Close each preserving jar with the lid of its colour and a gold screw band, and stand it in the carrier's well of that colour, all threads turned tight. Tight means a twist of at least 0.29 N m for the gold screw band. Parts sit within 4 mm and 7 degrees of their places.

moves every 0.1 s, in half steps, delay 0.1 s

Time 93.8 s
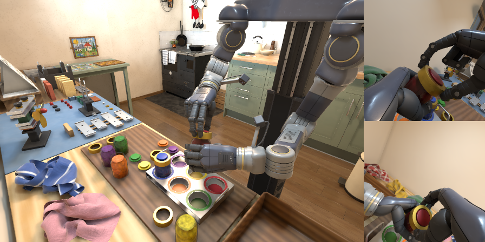C528 R513574363491589456438460433050t515514624i525578625m506579625r490542556l478542551e524589464 L507590364441539571581531550017t515472622i521437623m504443622r488439620l472437609e606591399

R502500501496568471500 L502500501
R502498501496548479500e476484444
R503496503498522490500
hold
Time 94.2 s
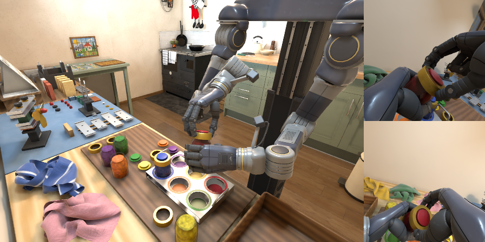C528 R513575363490589456413471461050t514514624i525578625m506579625r490542556l478542551e521587453 L507590364441539571581531550017t515472622i521438623m504443622r488439620l472437609e606591399

hold
hold
R502500501500502500500t502521497i498490499m500491498
R500500500500504497500t500502500i500499500m500499500
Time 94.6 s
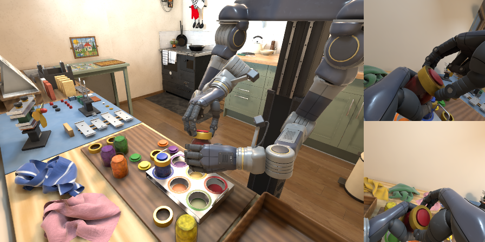C528 R513575363489589457412471462050t514514624i524578625m506579625r490542556l478542551e521587453 L507590364441539571581531550017t514472622i521437623m504443622r488439620l472437609e606591399

Rt500499500i500501500m500501500
Rt500498500i500503500m500503500
Rt501497500i500504500m500504500
R503498503500496503500t501493500i500507500m500507500r500499502l500499501
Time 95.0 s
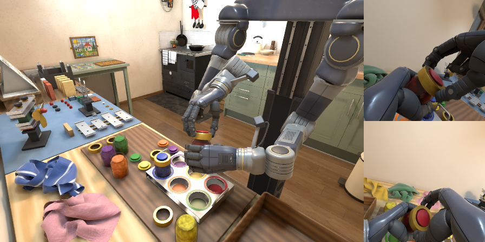C528 R513575363490590457412472463056t514510624i525581625m506582625r490542556l478542551e521587452 L507590364441539571581531550017t514472622i521438623m504443622r488439620l472437609e606591399

R503498503502486507500t501493500r500499504l500499503 Lt504473491i499511498r501504499
R502500501503474513500t500497500i499504500m500503500l500498506
R502502501505452522500i499501500r500499507e514512555
R503500503507432532500t500502500r500499505l500499502
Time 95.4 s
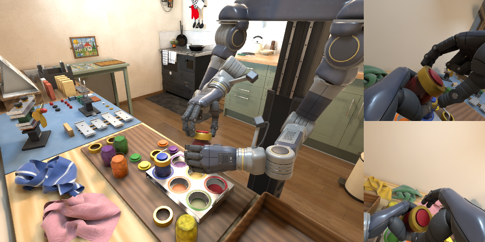C528 R513575363490590457425465444067t515505624i524587625m506587625r490541561l478539556e523589459 L507590364441539571581532550018t514472622i521436624m504443622r488439621l472437609e606591400

R502498501508420538500r500499505l501500502e498500568
R502498501505414541500r500500502e454476566
R502498501505414541500r500500502
R502500501510414539500l500500502
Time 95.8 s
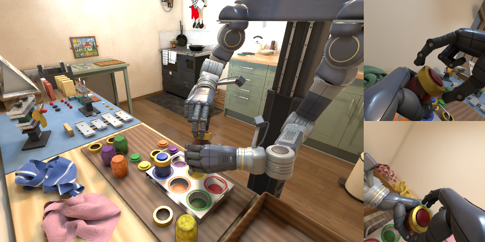C528 R513575363490589456485455412066t515506624i524587625m506587625r490540566l479539558e513584473 L507590364441539571581532550018t514472622i521436624m504443622r488439621l472437609e606591399

R502500501510416539500
R502500501508418538500
R502500501508418538500e414400491 Lt505473491i499513496
R503498500510414539500
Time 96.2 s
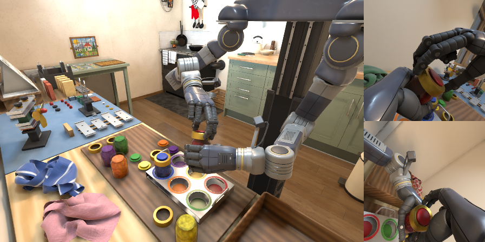C528 R513575363491590457545465418066t515506624i524587625m506587625r490540566l479539559e493566478 L507590364441539571581532550018t514472622i521436624m504443622r488439621l472437609e606591399

R504496498508412540500
R504496498508408540500
R504496498509406543500
R506496499509406543500 Li500510498
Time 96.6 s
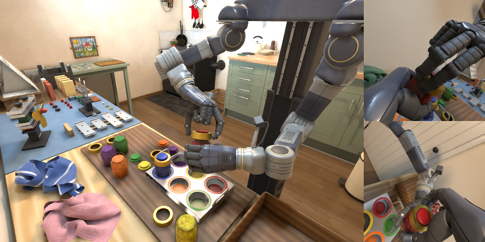C528 R513575363493590457594491466066t515506624i524587625m506587625r490540566l479539559e482551467 L507590364441539571581532550017t515472622i521438623m504443622r488440620l472437609e606591400

R506498499509408543500e487432409
R504498501509408543500
R503498503509410543500
R503500503508418540500e512444422
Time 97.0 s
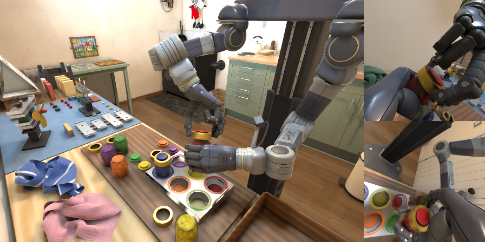C528 R514575363493591458586527543066t515506624i524587625m506587625r490540566l479539559e479534442 L507590364441539571581532550017t515472622i521437623m504443622r488439620l472437609e606591400

R502500501506432533500t500503500i500499500m500499500
R502498501505452522500t500507500i500496500m500497500r500500498l500500499
R502500501504472514500t500502500i500499500m500499500r500500499l500500501
Rr499500500
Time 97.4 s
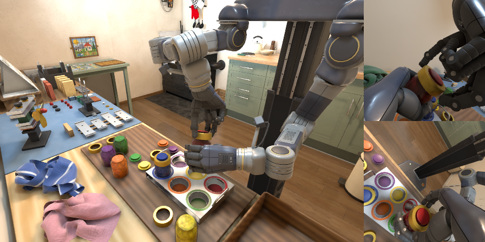C528 R514575363492591459557538573059t515511624i524584625m506585625r490540565l478539559e482527433 L507590364441539571581532550017t515472622i521437623m504443622r488439620l472437609e606591400

Ri500501500r500500501
hold
Rt500499500
Rt500501500i500499500m500499500
R502498501t500507500i500496500m500497500r500500499l501500499
Rt500506500i500494500m500494500r499500500l501500500
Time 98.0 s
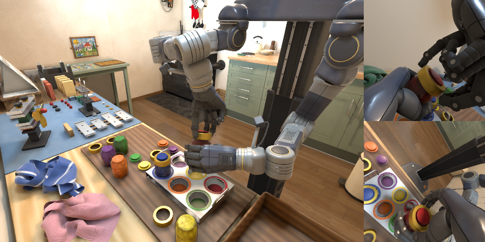C528 R514575363492591459557538573059t515510624i524584625m506585625r490540566l479539560e482527433 L507590364441539571581532550017t515472622i521437623m504443622r488439620l472437609e606591400

R500498503t500512500i500488500m500488500r499500500
Rt500499500i500488500m500488500
Rt500504500i500498500m500499500
Rt502520497i499495499m500495498r501501498l500500498
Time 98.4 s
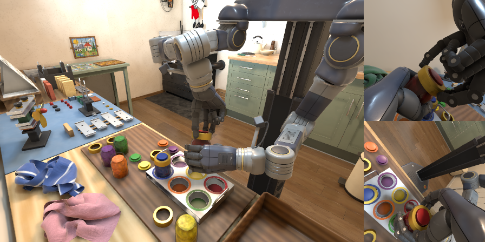C528 R514575363492591459557538573053t515510625i524578626m506578626r489540566l479539560e482527433 L507590364441539571581531550017t516472622i521437623m504443622r488439620l472437609e606591400

Rt503535493i498490498m500491496r501500497
R500498500498506496500t503537490i498485497m500486495l501500497
R502498501496524489500t503536490i498481496m500482495r500500497l501500497e493508518
R503500503495548478500r500500497
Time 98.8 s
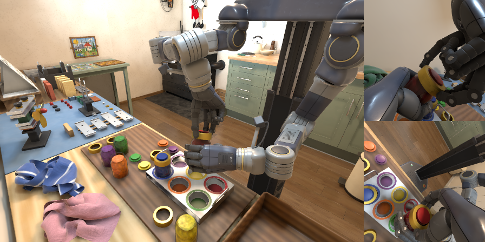C528 R513575363492591459564536568050t514515624i524580625m506580625r490540563l479539557e481528435 L507590364441539571581532550017t515472622i521437623m504443622r488439620l472437609e606591400

R503500503493568468500l500500498
R500500503490580461500r500500497l500500498e489554571 Lr500505498
R500500503492584460500
R502498501492584460500r500500497l500501498e501560584
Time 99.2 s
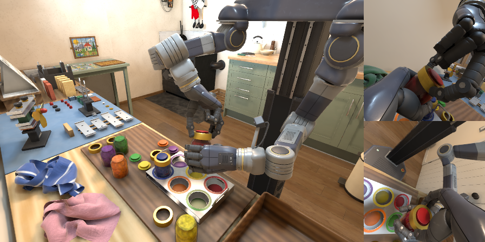C528 R513575363493590458595520526050t514515624i524579625m507579625r491540560l479539555e479535445 L507590364441539571581532550017t515472622i521437623m504443622r488440620l472437609e606591400

R502498501492586460500
R502500501492586460500t505536490r499501498l500501498e517560586
R502500501490584461500
R502500501490584461500
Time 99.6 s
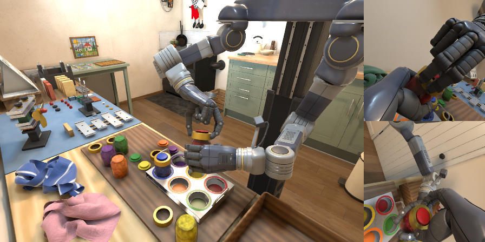C528 R513575363492590457588485454050t514515624i525579625m507579625r490541557l479541552e482552468 L507590364441539571581532550017t515472622i521437623m504443622r488440620l472437609e606591399

R502500501492586460500r500501499l500501499e536550566
R502500501492584460500
R504500501490580461500
R506500499492580462500r500502499e584596504 Lr500503499
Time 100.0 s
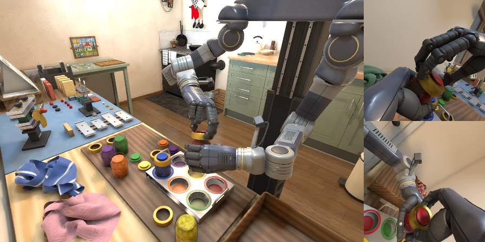C528 R513575363492589456544463418050t515515624i525579625m507579625r490541556l478541551e489560478 L507590364441539571581532550017t515472622i521437623m504443622r488440620l472437609e606591399

R503500500493580461500
R501500498493582461500
R501500498493584461500
R502500501493584461500
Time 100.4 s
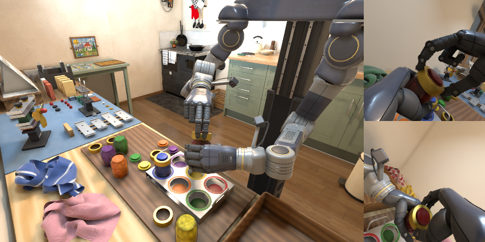C528 R513575363492589455469455416050t514514624i524579625m507579625r490543556l478542551e518586472 L507590364441539571581532550017t515472622i521437623m504443622r488440620l472437609e606591399

R502500501494574467500e548526444
R502502501496562473500
R500500503496554476500
R500500503495550478500t507536490i497482497
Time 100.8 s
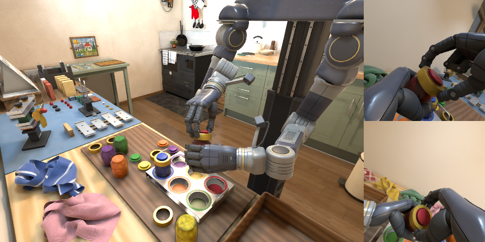C528 R513575363490589456424465445050t512515624i525579625m507579625r490543556l478542551e524589460 L507590364442539571581531549017t516472622i521437623m504443622r488440620l472437609e606591399

R502498501497532487500
R502498501499512494500t512536490
hold
Rt514536490m498482495
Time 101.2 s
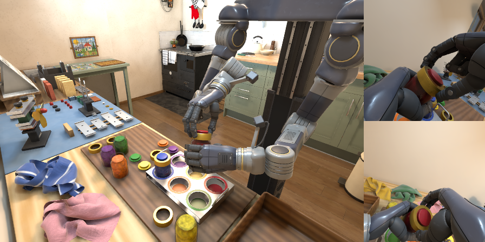C528 R513575363490589456416469456049t509515624i525578625m507580625r490543556l478542551e523588456 L507590364442540571582531549017t515471622i521436623m504443622r488440620l472437609e607591398

R500498503500504500500
R500498503499514494500t515537490
R502498501499524489500
R502498501499520492500
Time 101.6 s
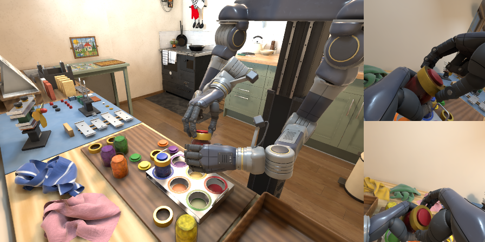C528 R513575363490589456412472463049t510515624i525578625m506579625r490543556l478542551e522587453 L507590365443540572582531548017t515471622i521436624m504443622r488440620l472437609e607591398

Rt516537490i496482497
hold
Rt518537490
Lt502480494i499509498r500502499
R499500502500498500500 Lt501493499i500503500r500501500
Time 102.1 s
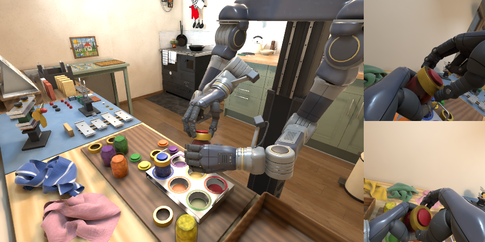C528 R513575363490589457410473465049t510515624i525578625m506579625r490543556l478542551e521587452 L507590365443540572582531548017t515471622i521436624m504443622r488440620l472437609e607591398

R499500502502492504500e495500509 L503496497t500501500i500499500m500499500r500499500l500499500
R500498503501490506500 Lt501502500i500498500m500498500r500498500l500497500
R500498503499492504500 Lt501502500i500498500m500496500r500496500l500496500
R502498501500496503500t503538489m500487496 Lt500502500i500497500m500495500r500495500l500495500
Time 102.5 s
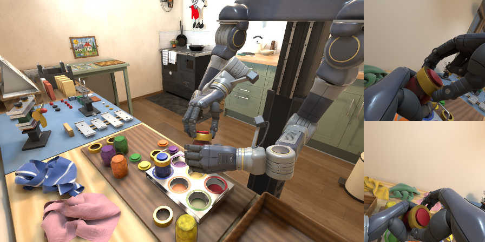C528 R513575363490589457414470458049t525514625i524579626m505576625r490543556l478542551e522588455 L507590364442540571582531549023t515475622i521433624m504441622r487439620l472435609e607591398

Rt497537490i498481496 Lt500513501i500486501m500485502r500485501l499484500
Rt494536490 Lt500525501i500474500m500478503r500478502l500477499
Rt493536490m502488496 Lt500524501i500473500m500474503r500480502l500480499
Lt500513500i500487500m500481501r500484501l502489499
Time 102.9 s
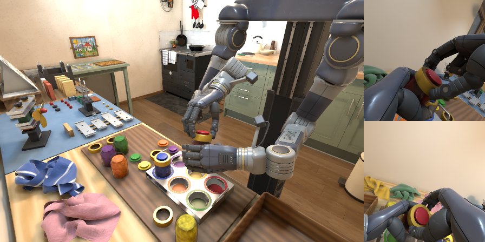C528 R513576363489590457415470457048t525515625i523579626m504576625r490543556l478542551e522588455 L507590364441539571581531550058t515492624i521414625m504423625r487420622l471415610e606591399

Rt495536490m502486496 L504498501t500503500i500499500m500489500r500490500
L511496493i500503501l501497499
R504496501500498500500 L519492480
R507494501505490504500t498535490 L536486459
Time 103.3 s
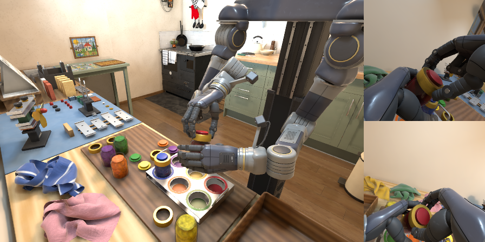C528 R513576363489590457415470457049t520515625i523580626m505578625r490543556l478542551e522588455 L508590363441539571581532550077t515499624i521407625m504409625r487408622l473409609e606591399

R511496499511476509500 L553480442
R521506494521454512500 L563476430
R529520490530434517500e461484510 L568472424
R532542490534420518500e456480516 L570472421
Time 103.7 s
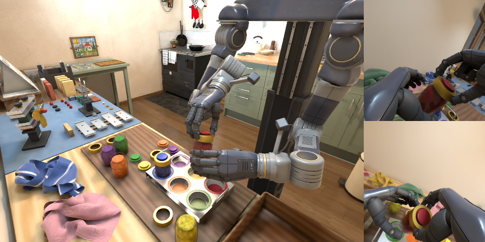C528 R515576363492593464427470439049t516514625i524579626m505579625r490543556l478542551e519587455 L518586351441539571581532550077t515499624i521407626m504408625r487407622l472406608e610593390

R533564488535414514500e455476517 L571474423
R533572488533416507500 L568474424502498501500
R530570491529422503500 L568472424e552488427
R524552493521442499500 L564474428
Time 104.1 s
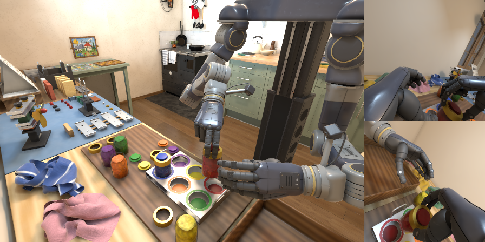C528 R523592360499599490488490401050t516514625i524579625m505579625r490543556l478542551e506580457 L535579331440539570580532551077t515499624i521407626m504408625r487407622l472406607e623593370

R514532496513466497500 L556478438
R508514499504484498500 L541484456
Rt500536490m501483495 L525490476
L511494493
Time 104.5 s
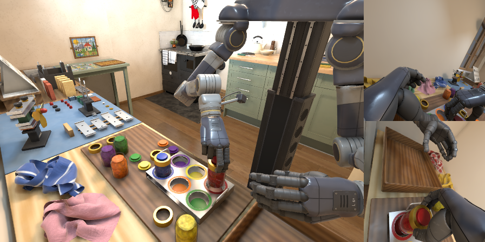C528 R526598359501600498512498401050t516514625i524579625m505579625r490543556l478542551e504578456 L546575318440539570580532551077t515499624i521407626m504408625r487407622l472406607e629590360

hold
hold
hold
hold
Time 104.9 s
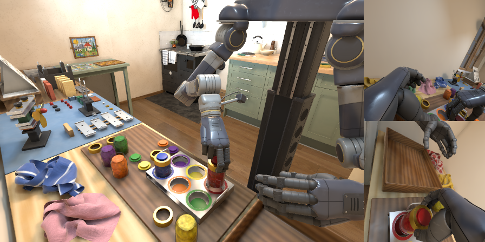C528 R526598359501600498511498401049t513515624i524579625m506579625r490543556l478542551e504578456 L546574318440539570580532551077t515499624i521407626m504408625r487407622l472406607e629589360

R500496503t504535490
hold
hold
hold
R503502505502500501500
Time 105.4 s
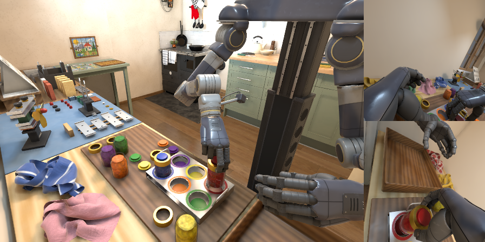C528 R526598359501600498511498401050t513515624i524579625m506579625r490543556l478542551e504578456 L546575318440539570580532551077t515499624i521407626m504408625r487407622l472406607e629590360

R506506508
R506510508
R503514505
R500518503
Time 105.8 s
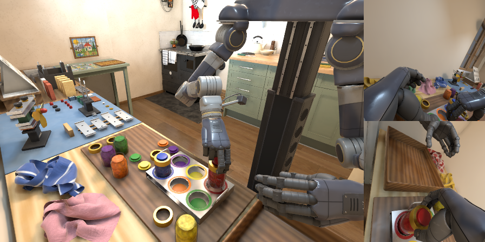C528 R527600360500600499511499401050t513515624i524579625m506579625r490543556l478542551e505579456 L546575318440539570580532551077t515499624i521407626m504408625r487407622l472406607e629590360

R500518503
R500518503t505536490
R502518504
R500514503
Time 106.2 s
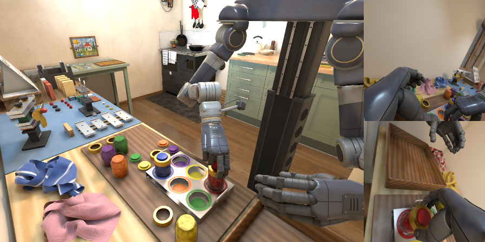C528 R527605360500600499511499401050t514515624i524579625m506579625r490543556l478542551e507581458 L546575318440539570580532551077t515499624i521407626m504408625r487407622l472406607e629590360

R500510503
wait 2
Rt502528494i498486498m501487497
R502496501t501510499i499495499m500495499
Rt500499500i500501500m500501500
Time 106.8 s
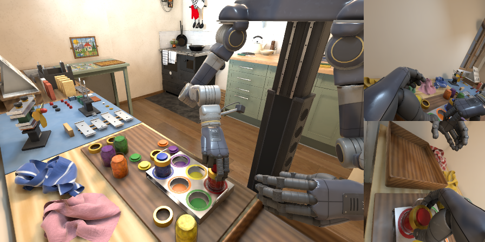C528 R527607360500600498511498401050t515514624i524579625m506579625r490543556l478542551e509582459 L546575318440539570580532551077t515499624i521407626m504408625r487407622l472406607e629589360

R500494503t500498500i500502500m500502500
Rt500497500i500503500m500503500
Rt500497500i500504500m500504500
R500492503t500492499i500508500m500508500r500498504l500499501
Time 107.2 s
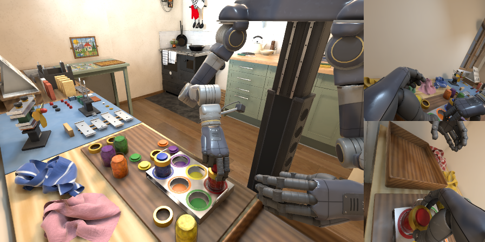C528 R527607360500600498511498401056t515511625i524582625m506582625r490543556l478542551e508581459 L546575318440539570580532551077t515499624i521407626m504408625r487407622l472406607e629589360

R500486503t500498500i500502500m500502500r500499504l501498505
R500476503t500501500i499498500m501499500r500498507l500499504
R499468504r500500504l500499503
R489470517500508500500l500500502e489492504
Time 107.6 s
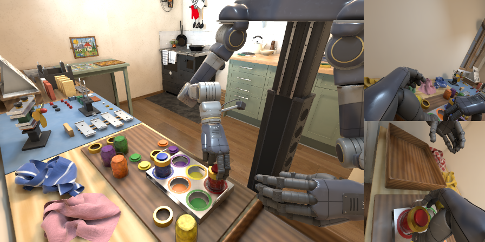C528 R527603361500600498511498401061t515508624i524584625m506585625r490541561l478540555e507580458 L546575318440539570580532551077t515499624i521407626m504408625r487407622l472406607e629589360

R478478533500518500500m500499500r500500502e504504524
R460490558500532500500t500501500l501500502e529520550
R447498578500544500500r500500502e554532567
R435498589500552500500r500500502l500500502e574536571
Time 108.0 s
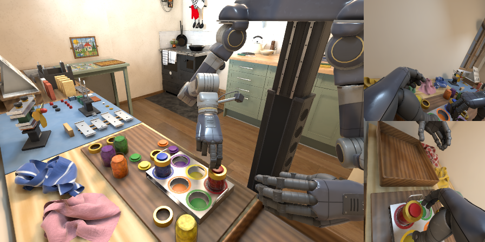C528 R520599370500600498493498400059t515510624i523583626m506584625r490541564l479540557e513584468 L546575318440539570580532551077t515499624i521407626m504408625r487407622l472406607e629589360

R430498595500556500500e589534562
R430500598502556501500r500499501e594530549
R430502595502554501500r500499501e573516544
R432510592502554501500l501499501e522490565
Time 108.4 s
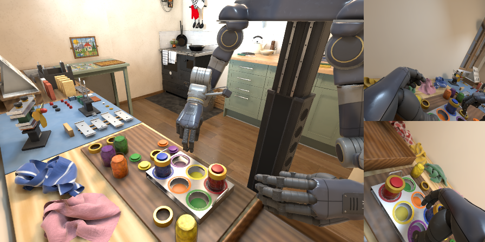C528 R506599387499600498458498409058t515510624i523583626m506583625r490541565l478540559e528590478 L546575318440539570580532551077t515499624i521407626m504408625r487407622l472406607e629589360

R434520590503552500500e498474581
R433540595503552500500e511470581
R431558596500556500500e506458590
R435568592500554500500e482444591
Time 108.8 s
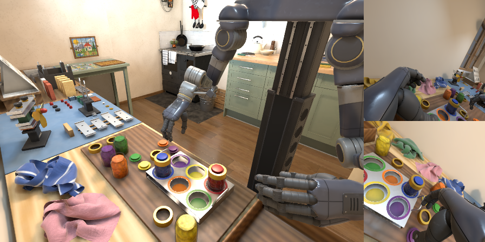C528 R491604407499600499425498434058t515510624i523583626m506583625r490540566l479539560e533585494 L546574318440539570580532551077t515499624i521407626m504408625r487407622l472406607e629589360

R440568583500548500500e468438574
R455554561500536500500e468450549
R473534540500524500500e476468527
R486514520500512500500e485484511
